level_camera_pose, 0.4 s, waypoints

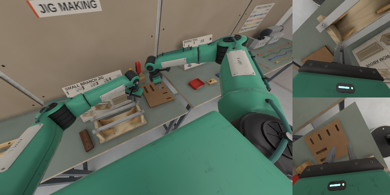R 101 548 539, 34 94 4, 9 0 -100, 38. L -78 586 433, 0 100 0, -94 0 33, 10. Base. Camera 765, 0 79 61, 100 0 0
R525637385534594504509500400038 L480646358500600500406500533010 B500500500

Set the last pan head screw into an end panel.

R525637385533594503508500400038 L480647358501600501406500533000
